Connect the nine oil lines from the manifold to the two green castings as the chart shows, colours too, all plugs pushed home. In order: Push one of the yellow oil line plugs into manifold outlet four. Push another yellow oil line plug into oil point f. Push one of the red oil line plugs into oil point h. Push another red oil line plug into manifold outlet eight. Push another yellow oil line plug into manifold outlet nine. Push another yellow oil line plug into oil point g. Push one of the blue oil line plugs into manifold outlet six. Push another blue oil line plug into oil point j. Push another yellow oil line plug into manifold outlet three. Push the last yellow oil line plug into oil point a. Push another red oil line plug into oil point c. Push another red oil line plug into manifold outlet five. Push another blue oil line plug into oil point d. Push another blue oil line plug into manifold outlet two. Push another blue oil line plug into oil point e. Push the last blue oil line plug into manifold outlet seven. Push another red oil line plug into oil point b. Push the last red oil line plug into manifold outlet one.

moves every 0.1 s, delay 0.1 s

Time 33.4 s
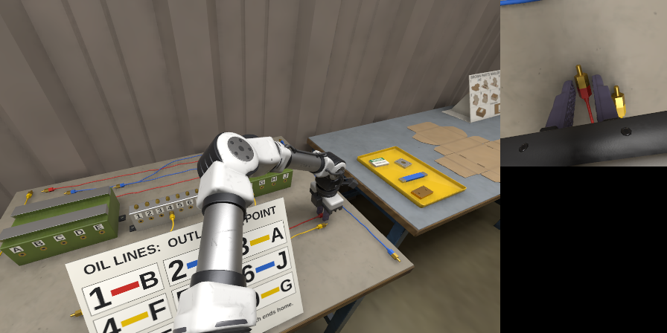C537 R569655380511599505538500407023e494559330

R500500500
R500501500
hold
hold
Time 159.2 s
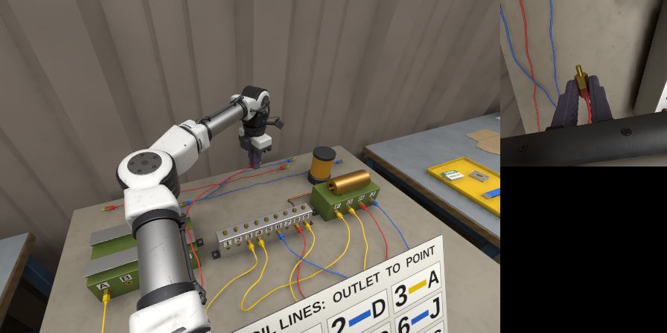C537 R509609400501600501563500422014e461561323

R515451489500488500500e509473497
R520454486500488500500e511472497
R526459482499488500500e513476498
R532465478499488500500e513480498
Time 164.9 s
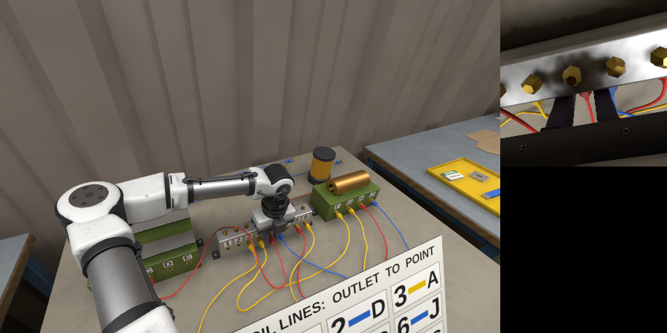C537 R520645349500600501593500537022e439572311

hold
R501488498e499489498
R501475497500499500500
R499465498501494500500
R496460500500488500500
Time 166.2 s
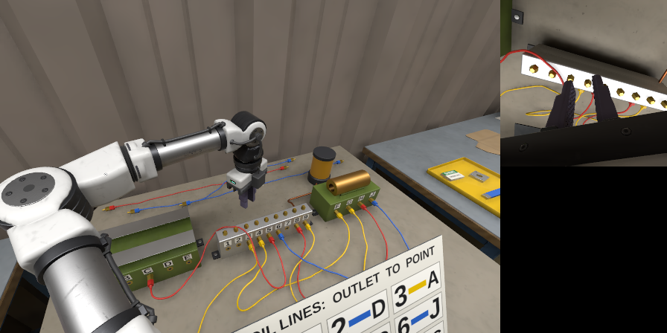C537 R499615362500600500556500583022e433556300

R464498521500482500500
R464499522500481501500
R465500522500481501500
R465501521501482500500
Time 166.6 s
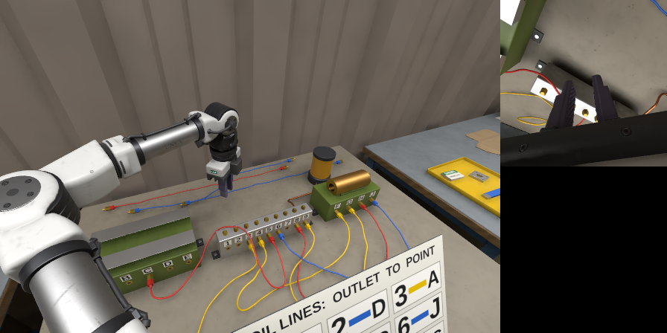C537 R484615371499600500531501595022e431556298

R464502521501482500500e498501498
R464504521500481500500e500500500
R465506521500481500500
R466509521500482501500
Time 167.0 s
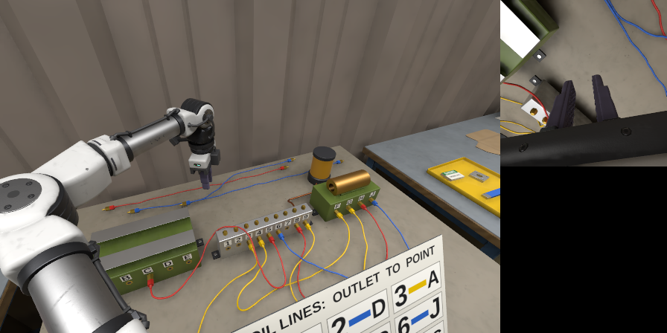C537 R468616380500600500503500600022e430558299

R467513521501482501500
R468516520501481500500
R470520518500481500500
R473525516500482500500e505512509
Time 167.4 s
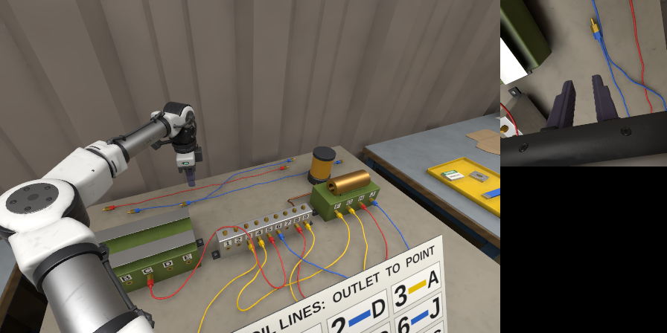C537 R454623389500600499475501597022e432563302

R477531514501482501500e504513507
R482533511501483501500e503516506
R488530508501488500500
R493523505501494500500
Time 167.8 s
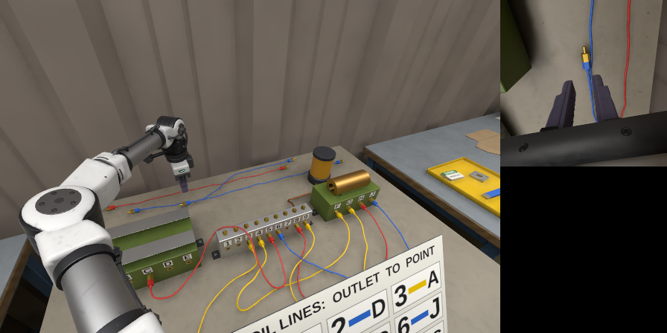C537 R446636394500600500453500588022e433570305

R497513502
R499504500
hold
hold
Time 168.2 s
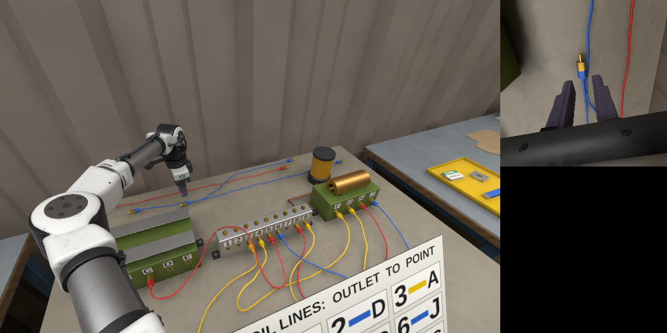C537 R445640395500600500452500587022e433572305

R502508500500503500500
R503517500500507500500
R503525499500509500500
R502526499500509500500e501513503
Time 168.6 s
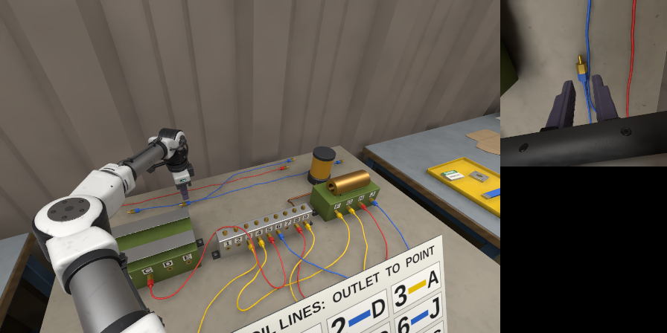C537 R446646394500600500459500591022e433576305

R501522499e501509502
R500514500500502500500
hold
R500502500
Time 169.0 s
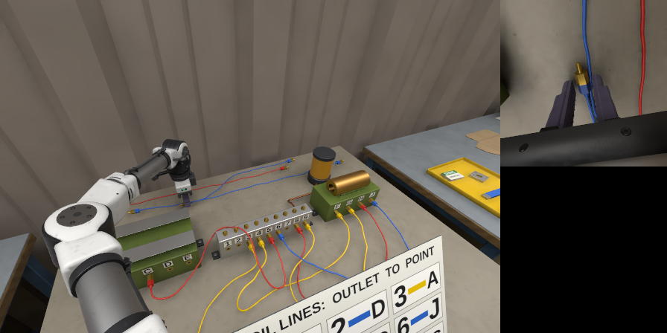C537 R446653394500600500464500593022e434579306

hold
R500500500500500500477
hold
hold
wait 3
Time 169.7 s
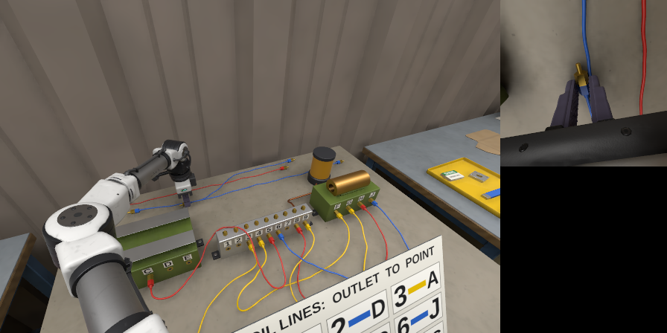C537 R447654394500600500464500593014e434579306

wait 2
R500488500
R500473500
R500458500500504500500e499478498
R500450500500508500500e500473497
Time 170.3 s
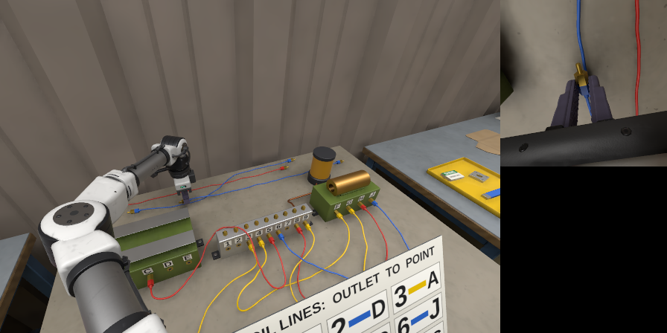C537 R447646394500600500464500593014e433574305

R500445499500510500500e501472498
R499445497499511500500e502474497
R498445494499511500500e501474494
R497446489499511500500e498475489
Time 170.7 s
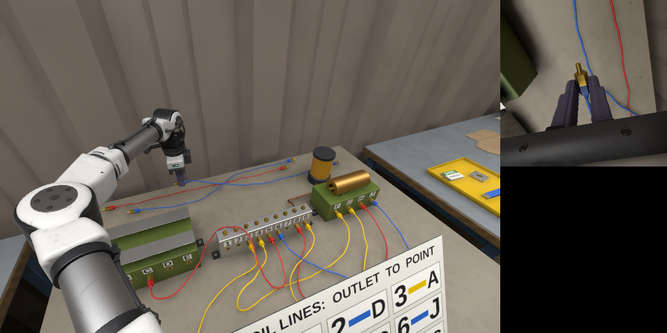C537 R446622393500600500480500598014e433562303

R495449481500511500500e493474484
R493453474500512500500e489475477
R490459467499512500500e485479470
R488465460499511499500e482481465
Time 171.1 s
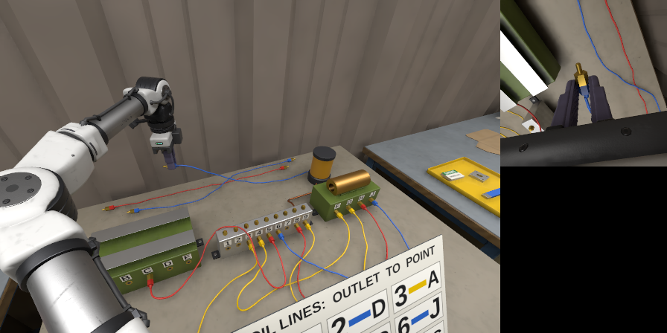C537 R444600384499600501497499600014e429551293

R487474454499511499500e479485458
R486481450499511500500e479489454
R485489448499511500500e480494452
R485494447499512499500e481498450
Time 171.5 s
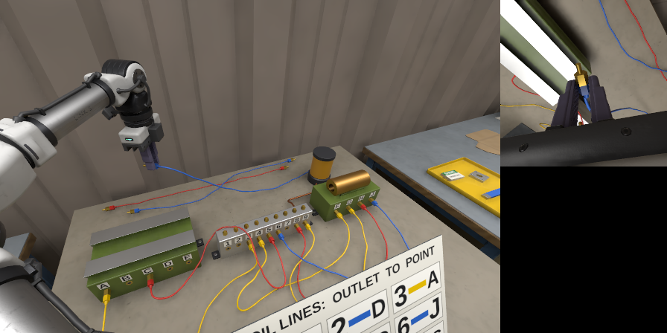C537 R438589364499600501514500599014e420546274

R485498447499512499500e483502448
R485500446499511500500e486504448
R484501446499511500500e489506447
R484501446499511499500e492508447
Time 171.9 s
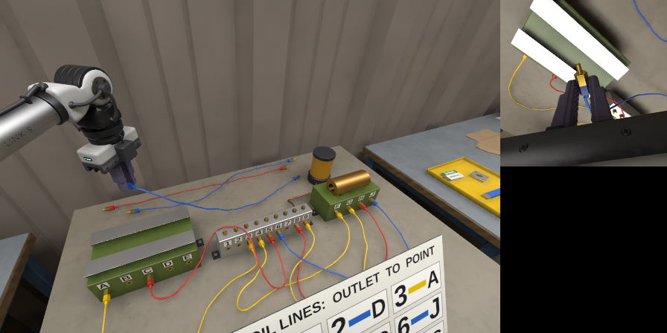C537 R431588341499600500531500595014e414547251

R485501446499511499500e495510447
R485501446500512500500e499511447
R485501446500512500500e502513447
R485501446499511499500e509504444
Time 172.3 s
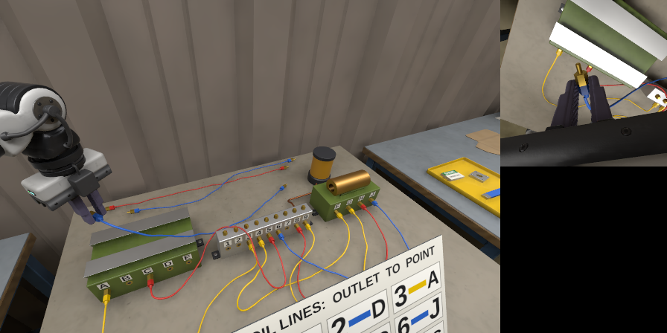C537 R424588315499600501549500587014e413551227

R486502446499511499500e515499444
R489503446499511500500e517504446
R495507449500511500500e522501448
R503512456500511500500e522502454
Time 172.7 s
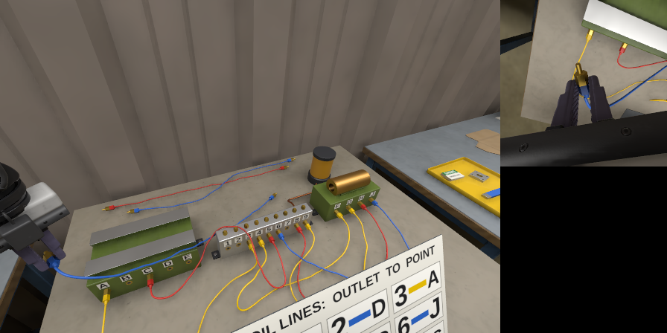C537 R419589294499600500561500579014e421552203

R516518475499510500500e511508475
R528522497499509499500e499510496
R535524517500510499500e490505515
R537524528500511500500
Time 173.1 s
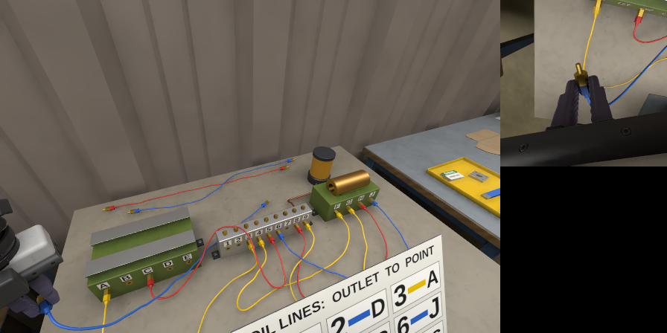C537 R428598287500600500573500569014e422555199

R538523533500511500500
R537524534500511500500
R535527534501512500500e484502547
R532530533501512499500e484512548
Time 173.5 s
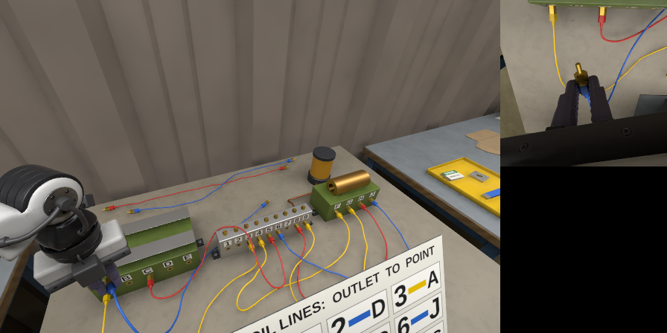C537 R444609301499600499583501555014e414555218

R528535529501511499500e486522547
R523541526501511500500e489523542
R514547520500509500500e492524532
R506550514500506500500e494525521
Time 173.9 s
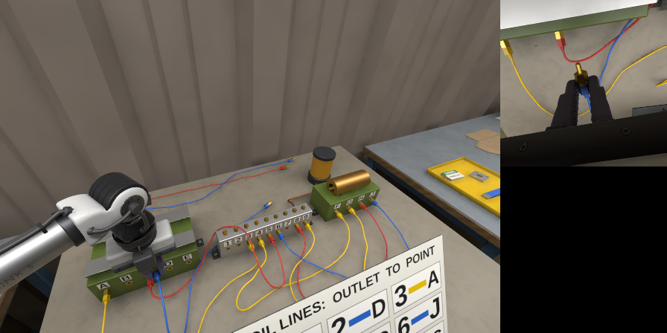C537 R456628314500600500592500539014e408565237

R500546511501503500500e497522514
R498537509
R498521506
R499507503
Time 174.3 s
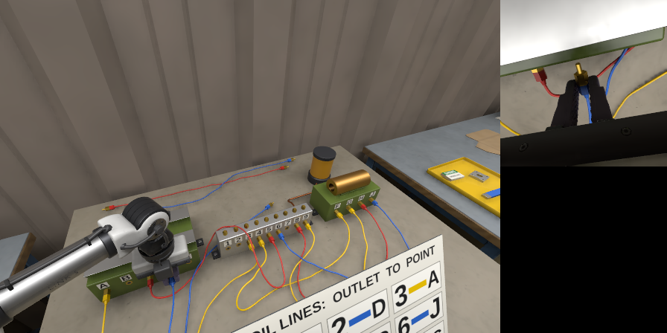C537 R456643317500600500593500537014e408573242

R499501500
hold
hold
hold
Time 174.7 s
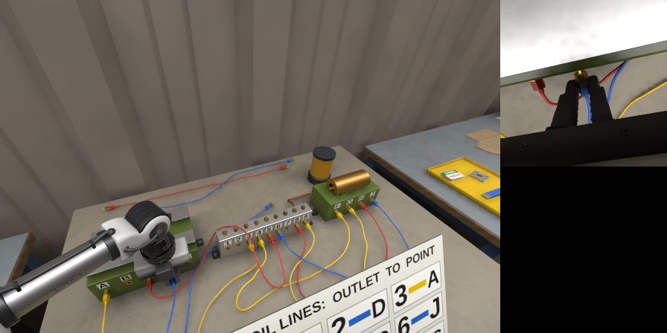C537 R455644318500600500593500537014e407573242

R497500502
R495500503500501500500
R495500506
R496500508
R497500509
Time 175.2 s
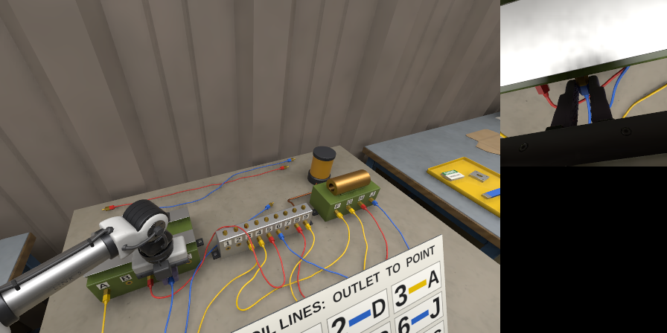C537 R454644320500600500593500536014e407573243

R496501510
R496501511
R495501512
R497501508
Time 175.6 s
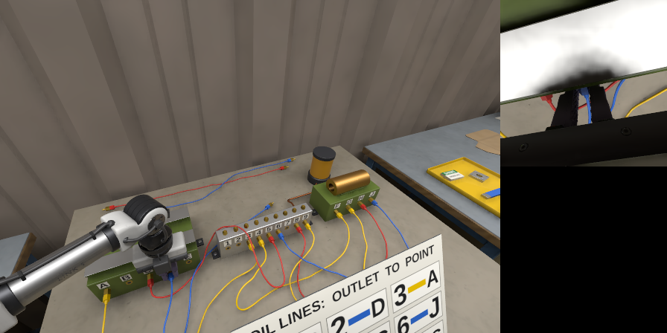C537 R453644322500600498593500536015e407574246

R498501505
R499501502
R500500499
R501500498
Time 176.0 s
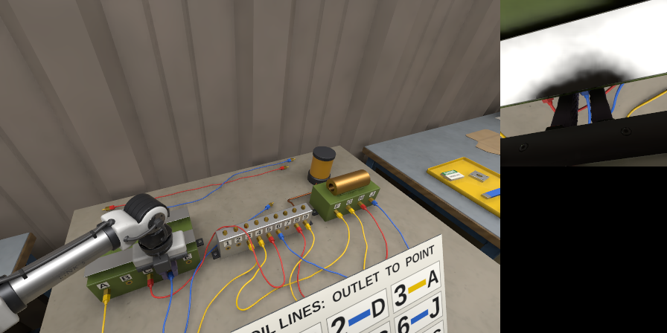C537 R453644322500600500593500536014e407574245

hold
hold
R500500499499500500510
R500500500499500500508
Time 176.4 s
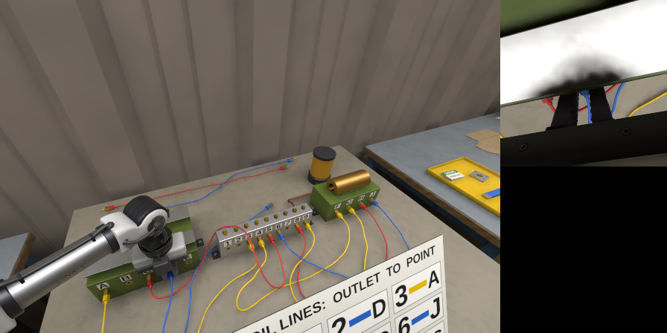C537 R453644322500600500593500536014e407574244

hold
hold
hold
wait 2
R501488499e500492498
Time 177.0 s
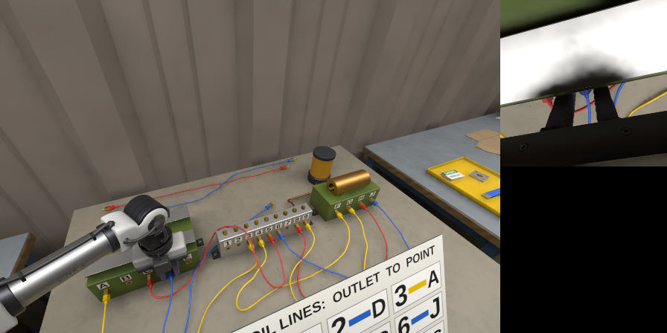C537 R453644322500600500593500536022e407574245

R502474499500501500500e501485498
R503461501500505500500e502478499
R505454504500509500500e503477503
R511456513500512500500e504479516
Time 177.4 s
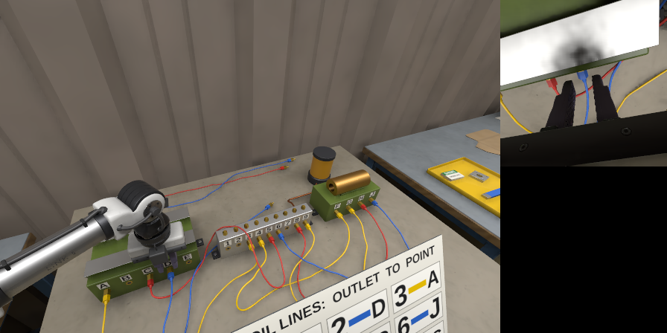C537 R454628322500600500596500529022e408565244

R519465522500513500500
R529476531500514500500
R535485536500515500500
R538491538500515500500e515494556
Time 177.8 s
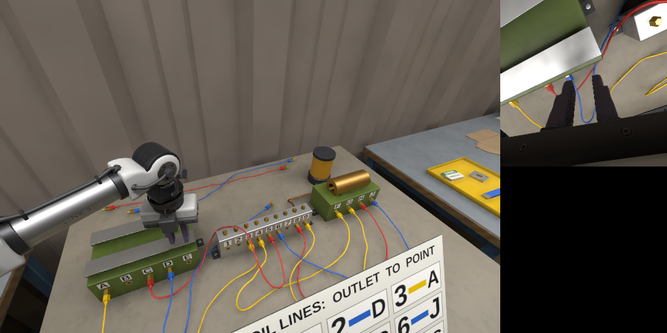C537 R466617334499600500600500509022e411561262

R539494538500515500500e518493553
R539496538500515500500
R539498538500514500500
R539500538500514500500
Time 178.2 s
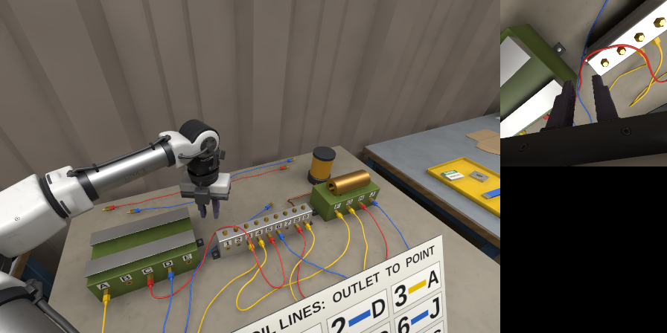C537 R483615351499600500599500486022e421560286

R539502538500515500500e530503546
R539504538501515500500e532502542
R538506538501514500500e534503539
R538510537501514499500e535509537
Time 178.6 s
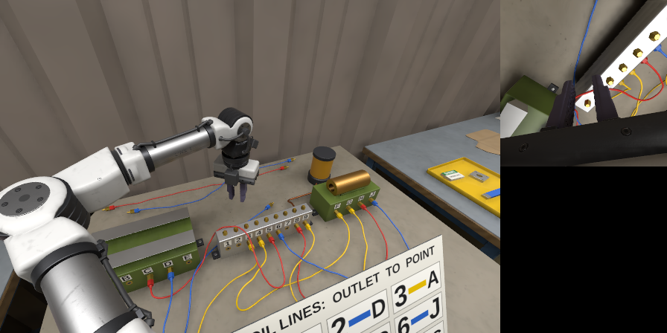C537 R500616367499600500594500465022e435561305

R537514536500515499500e537512535
R535521535500515500500e537514531
R532527533501515500500e535518527
R527535527501514500500e531521522
